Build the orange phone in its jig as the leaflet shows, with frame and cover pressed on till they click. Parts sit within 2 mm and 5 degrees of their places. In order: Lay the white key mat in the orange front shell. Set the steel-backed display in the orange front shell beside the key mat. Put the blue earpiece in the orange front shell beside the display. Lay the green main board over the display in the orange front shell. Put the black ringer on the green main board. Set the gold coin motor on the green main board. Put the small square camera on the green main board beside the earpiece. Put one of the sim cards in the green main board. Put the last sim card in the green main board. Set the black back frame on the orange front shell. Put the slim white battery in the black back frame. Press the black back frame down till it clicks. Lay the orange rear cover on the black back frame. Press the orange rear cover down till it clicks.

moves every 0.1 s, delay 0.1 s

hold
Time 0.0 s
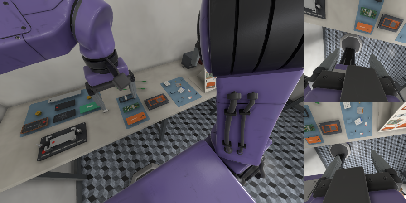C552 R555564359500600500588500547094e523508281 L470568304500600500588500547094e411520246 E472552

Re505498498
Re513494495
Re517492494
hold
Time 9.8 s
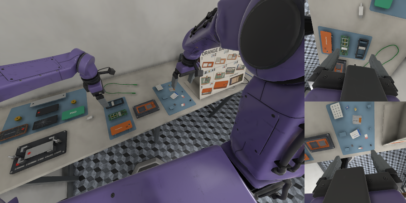C554 R538600351500600500591500541094e533507277 L434610334500600500459500591094e391540263 E483554

hold
R491511510500484500495 L495509489500500499489
R481523520500468500488 L489518478500500499473
R473533529500454500500 L483527468
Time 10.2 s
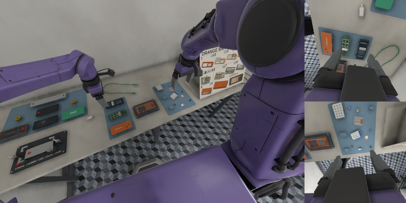C554 R535604355500600500582500557082e534508282 L432613330500600500459500591067e388541261 E483554

R469536533500449500494e506520543 L482530464500500500490
R468538534500446501500e505525546 L484529465
R468539534501445501493 L487523472
R468540534501445501500 L492513483
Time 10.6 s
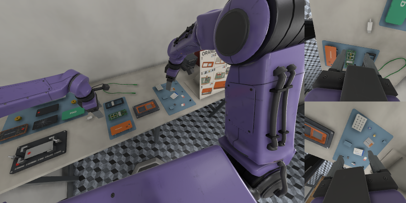C554 R524618367500600499528501596069e537517299 L426624318500600500459500591057e380545252 E483554

R469539534501446501495
R471535532501450501500
R476530527501458501500
R485519517501474500500
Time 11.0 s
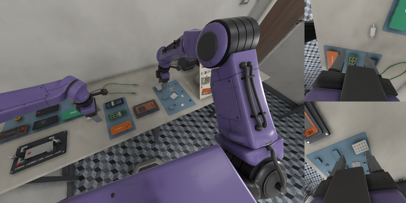C554 R513631379500600499464501593064e538531313 L425625315500600500459500591057e378545250 E483554

R493508507501488500500
R498500501
hold
hold
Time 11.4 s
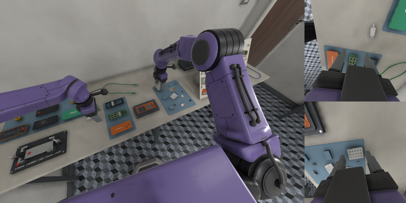C554 R511633381500600500455500589064e538534315 L425625316500600500459500591057e379545250 E483554

R499506500500500500493
R499511500
R499512500
R499508501
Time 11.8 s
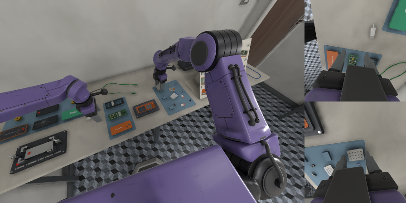C554 R511636380500600499455501589057e537535315 L425625316500600500459500591057e379545250 E483554

R500504500
hold
hold
R500500500501500500489
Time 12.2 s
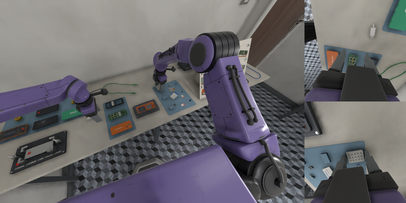C554 R511638381500600500455500589057e537536316 L425625316500600500459500591057e379545250 E483554

hold
hold
hold
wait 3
Re515503506
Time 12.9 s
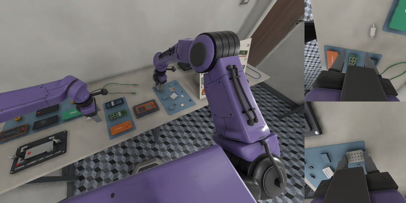C554 R511638381500600500455500589050e537536316 L425625316500600500459500591057e379545250 E483554

Re527505510
Re534508512
Re533511512
Re532514511
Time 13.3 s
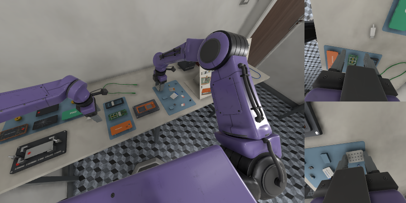C554 R511637381500600500455500589050e548538319 L425625316500600500459500591057e378545250 E483554

Re532516510
R499499500e530518509
R498490496500504500500e521507504
R494478490499510500500e510491495
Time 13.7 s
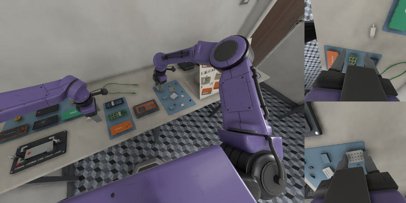C554 R510637380500600500456500590050e558544322 L425625316500600500459500591057e378545250 E483554

R485478476499524500500
R475487460500539500500
R469496450500549500500
R468499448500552500500
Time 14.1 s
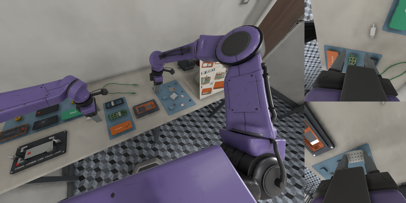C554 R502631368500600501498499600050e554533316 L425625316500600500459500591057e379545250 E483554

R468500448499553500500
R468500448499553500500
R468500447499553500500
R469500448499553500500e463482467
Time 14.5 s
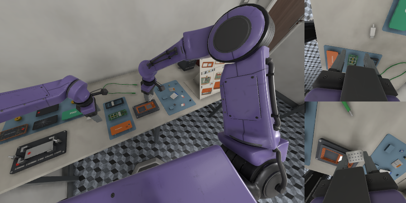C554 R490631348500600501562499578050e538522305 L425625316500600500459500591057e379545250 E483554

R474504456500544501500e471489474
R480509468500533501500
R489509482499519501500
R495505493
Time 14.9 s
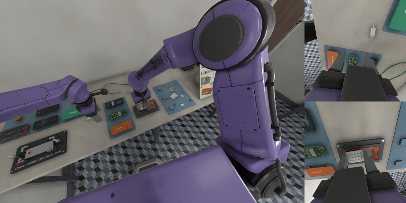C554 R482633335500600501591500542050e529519297 L425625316500600500459500591057e379545250 E483554

hold
R500500500500500500500
hold
hold
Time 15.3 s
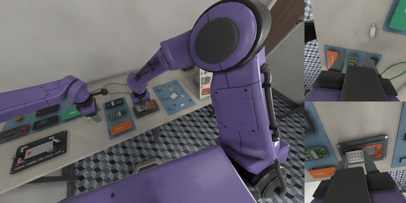C554 R482633334500600500592500540050e528519297 L425625316500600500459500591057e379545250 E483554

R500502499
R499504499
R499505499
R499504500
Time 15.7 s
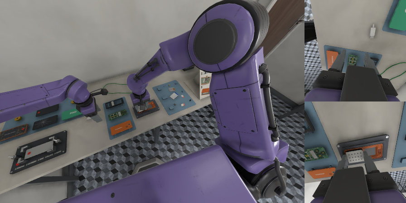C554 R482635334500600500592500540050e528520297 L425625316500600500459500591057e379545250 E483554

hold
R500501500
hold
hold
R500500500500500500510
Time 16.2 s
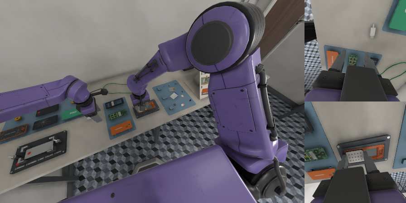C554 R482635334500600500591500540050e527520297 L425625316500600500459500591057e379545250 E483554

R500500500500500500504
R500498500
R500494500
R500490500500500500513
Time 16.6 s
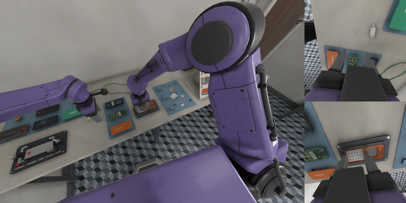C554 R482635334500600500591500540054e528520297 L425625316500600500459500591057e379545250 E483554

R500489500
R500491499
R500494500
hold
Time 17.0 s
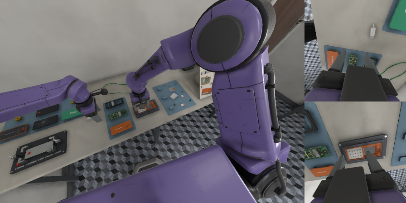C554 R482631334500600500592500540067e529518295 L425625316500600500459500591057e379545250 E483554

hold
hold
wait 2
R512501509500482500500
R523501519500464500497
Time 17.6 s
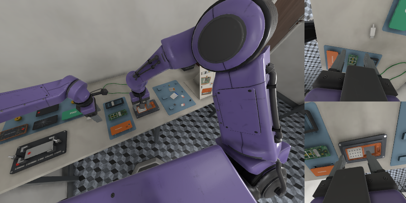C554 R483631335500600500589500546067e530518297 L425625316500600500459500591057e379545250 E483554

R533502527500450500500
R536502530500445500500
R537502530500443500500
R536502530500442500500
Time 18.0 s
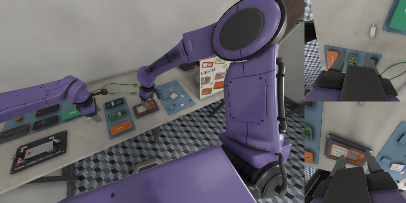C554 R495632346499600500539501592064e547522307 L425625316500600500459500591057e378545250 E483554

R536502530501442500500e550522522
R537501531501442500497e549525519
R537502530501442500500e547527515
R537502530501442500497e542528511
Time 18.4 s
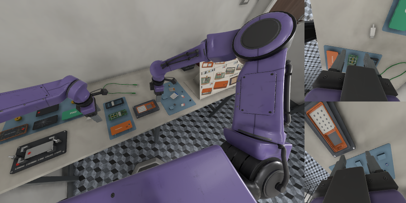C554 R511633359499600500456500590059e565531315 L425625316500600500459500591057e378545250 E483554

R536502530501442500500e538529509
R536501531501443499500e535529506 L500500500
R536501531500443499500
R536502530500443500500
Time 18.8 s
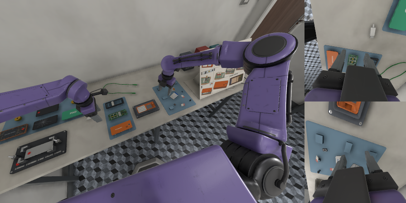C554 R523633369500600500410500544059e579542318 L425625316500600500459500591057e379545250 E483554

R534502528500446500500
R530501524501453500497
R519500515501470500497
R508500506501486500500
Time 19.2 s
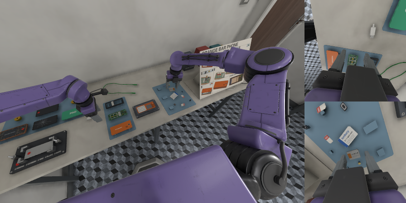C554 R534633378500600500401500485056e585550318 L425625316500600500459500591057e378545250 E483554

R501500501
hold
hold
hold
hold
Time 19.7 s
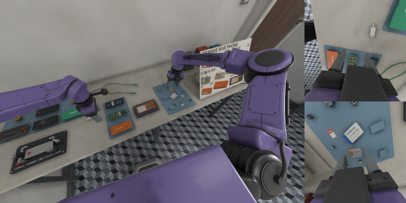C554 R535633378500600500402500482056e586550318 L425625316500600500459500591057e379545250 E483554

R499505500500500500494
R499511500
R499515500
R499514500
R500510500
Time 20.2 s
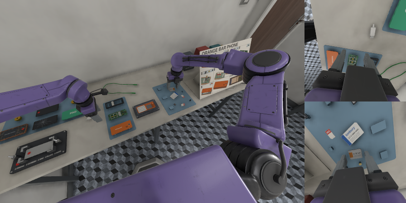C554 R534637378500600500402500482050e585551319 L425625316500600500459500591057e379545250 E483554

R500506500
R500503500
hold
hold
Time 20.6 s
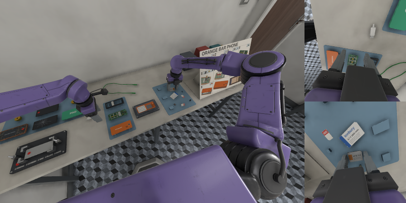C554 R534640378500600500402500482050e585552319 L425625316500600500459500591057e379545250 E483554

R500500500499500500489
hold
R500500500500500500500
hold
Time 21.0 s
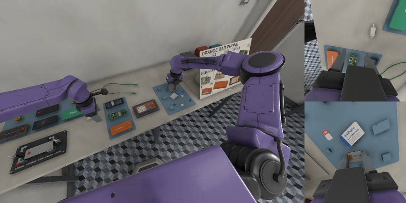C554 R534640378500600499402500482043e584552320 L425625316500600500459500591057e379545250 E483554

hold
hold
R499484498500503500500
R496471496500508500500e504488494
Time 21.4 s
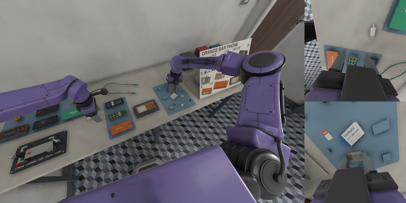C554 R534640378500600500402500482043e585552319 L425625316500600500459500591057e379545250 E483554

R487471488500526500500
R478483478499543500500
R472494474499555500500
R471498473500558500500
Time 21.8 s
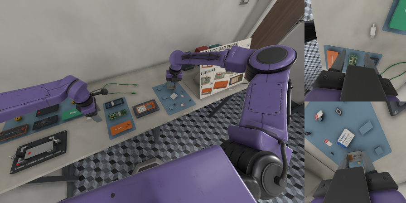C554 R528631373500600500402500521043e582543317 L425625316500600500459500591057e378545250 E483554

R471500473500558500500e476475496
R472500472500558500500e474475494
R472500472499559500500e469475493
R472500472499559500500e465473491
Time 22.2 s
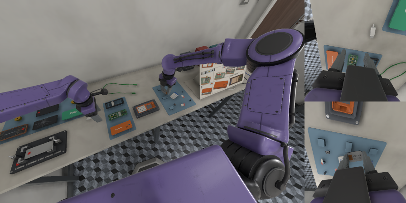C554 R518631363500600501443499582043e572533315 L425625316500600500459500591057e379545250 E483554

R471500473499559500500e461474488
R471500473500558500500e459475485
R472499473500558500500
R472499472500558500500
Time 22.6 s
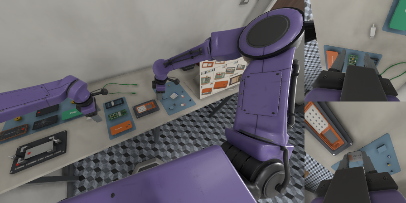C554 R507631352500600500517500599043e556523309 L425625316500600500459500591057e379545250 E483554

R472500473500558500500
R472501474500557500500
R477505478500547501500
R483509484500535501500
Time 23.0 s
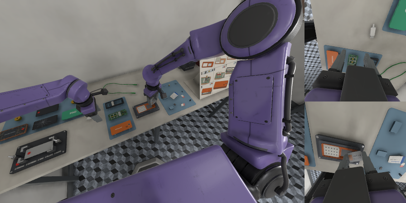C554 R496631342501600501579499561043e539518300 L425625316500600500459500591057e379545250 E483554

R491508491500519501500
hold
hold
R501499500499500500500
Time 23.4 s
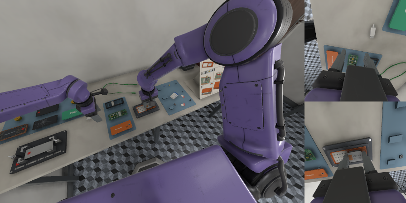C554 R493633339500600501591500540043e535518298 L425625316500600500459500591057e379545250 E483554

hold
R500500500
hold
R500504500
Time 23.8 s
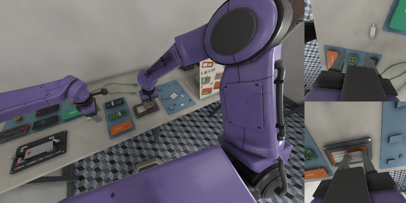C554 R493633339500600500592500540043e535518299 L425625316500600500459500591057e379545250 E483554

R500506500
R500507500
R500506500
hold
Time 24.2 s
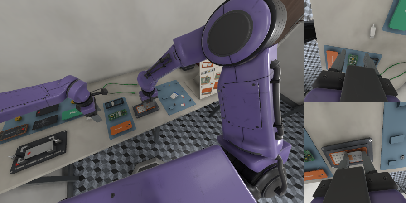C554 R493635339500600500591500540043e534519300 L425625316500600500459500591057e379545250 E483554

hold
hold
R500500500500500500510
R500500500500500500503
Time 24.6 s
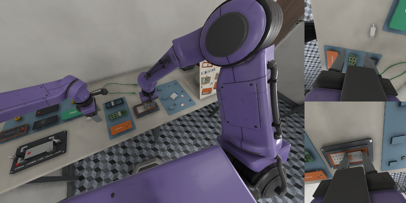C554 R493636339500600500591500540047e534519300 L425625316500600500459500591057e379545250 E483554

R500499500
R500495500
R500491500500500500514
R500488500
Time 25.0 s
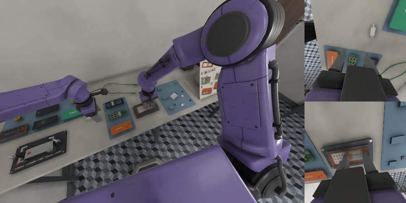C554 R493634339500600500591500540060e535518299 L425625316500600500459500591057e379545250 E483554

R501487500
R500490500
hold
hold
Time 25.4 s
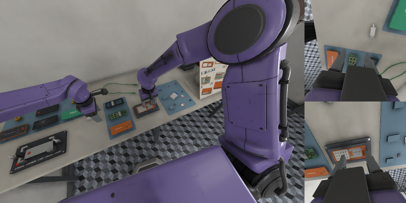C554 R493631339500600500591500540060e536517298 L425625316500600500459500591057e379545250 E483554

hold
R508501514500498500496
R515502528500495500491
R522502541500493500500e520513524
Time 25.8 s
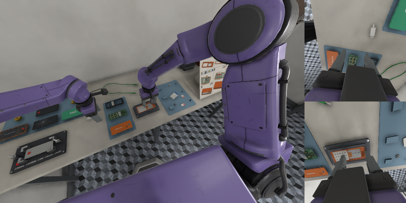C554 R496631344500600500590500543060e538518301 L425625316500600500459500591057e379545251 E483554

R525503546500492500487
R526503548501491500500
R526502548501491500495
R525502548501491500500
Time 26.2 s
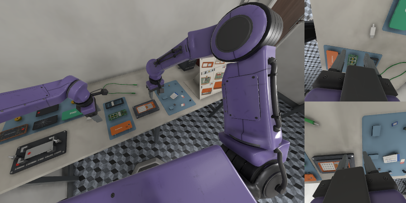C554 R505632361500600500585500553042e546525310 L425625316500600500459500591057e378545250 E483554

R525502548500491500496
R526503548500491500500
R526502547501492500497
R523502543501493500500
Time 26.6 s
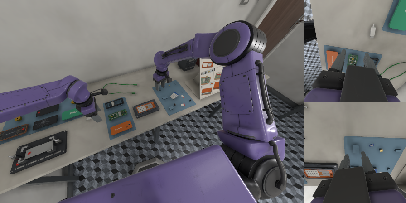C554 R514633379500600499578500562035e551535318 L425625316500600500459500591057e378545250 E483554

R518501536501494500500
R511501522
R504500509501498500500
hold
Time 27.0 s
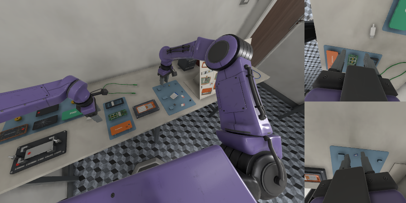C554 R520634389500600500575500567035e553541321 L425625316500600500459500591057e378545250 E483554

hold
hold
R499505500500501500488
R499511500
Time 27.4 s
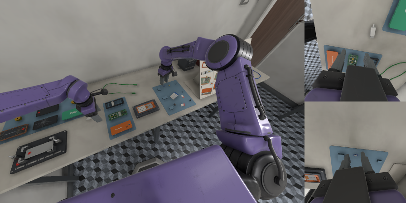C554 R519634389500600500575500567027e552541321 L425625316500600500459500591057e379545250 E483554

R499515499
R500514500
R500510499
R500506500
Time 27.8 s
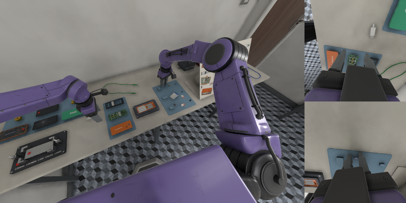C554 R519639389500600500575500566023e552544323 L425625316500600500459500591057e379545250 E483554

hold
R500501500
hold
R500500500500500500489
hold
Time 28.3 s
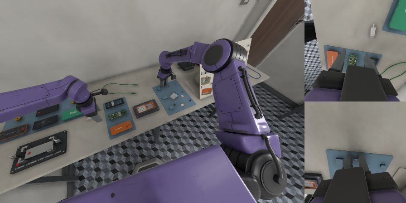C554 R519640389500600500575500566023e552544323 L425625316500600500459500591057e379545250 E483554

hold
hold
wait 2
R499485498500499500500 L512505505
R497472493500495500500 L525511511
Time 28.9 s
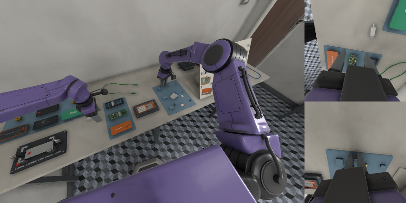C554 R519639389500600500575500566015e552544322 L426625316500600500459500591057e379545251 E483554

R489471477500482500500 L538516516
R482484459500469500500e512473485 L543517519
R476494447500461500500e513475485 L540516517
R474498443499458500500 L533513514
